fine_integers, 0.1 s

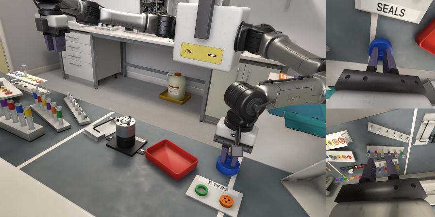R 603 -330 237, 0 0 -100, -4 100 0, 28. L 567 302 38, 0 0 -100, 4 -100 0, 16. Base. Camera 1070 363 414, -78 -43 -46, -51 86 6
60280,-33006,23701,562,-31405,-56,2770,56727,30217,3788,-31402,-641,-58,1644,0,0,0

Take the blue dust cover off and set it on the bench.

60291,-32996,23709,562,-31404,-55,2770,56708,30223,3689,-31403,-649,-61,2845,2,-23,1
